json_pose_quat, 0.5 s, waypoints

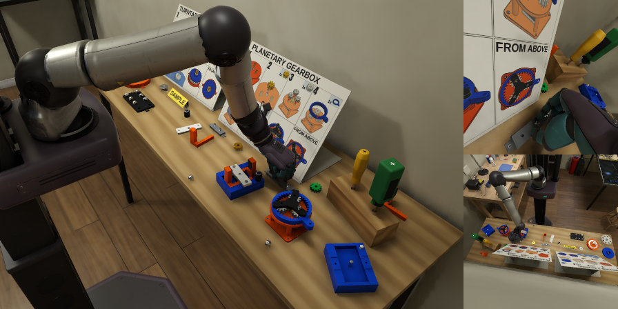R 554 -168 24, 0 0 -100, 50 -86 0, 8, tips 15 31 124, 15 63 125, 7 44 74, -10 40 66, -21 39 59. Base. Camera -17 -722 762, 44 62 -64, 82 -58 0
{"arm": {"position": [0.554, -0.168, 0.024], "rotation": [0.001, -0.966, -0.260, 0.000], "gripper": 0.008, "thumb": [0.015, 0.031, 0.124], "index": [0.015, 0.063, 0.125], "middle": [0.007, 0.044, 0.074], "ring": [-0.010, 0.040, 0.066], "little": [-0.021, 0.039, 0.059]}, "base": [0.000, 0.000, 0.000]}

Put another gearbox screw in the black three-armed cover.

{"arm": {"position": [0.554, -0.167, 0.024], "gripper": 0.000, "thumb": [0.015, 0.039, 0.123], "index": [0.017, 0.056, 0.124], "middle": [0.007, 0.044, 0.072], "ring": [-0.010, 0.040, 0.064], "little": [-0.021, 0.039, 0.057]}}
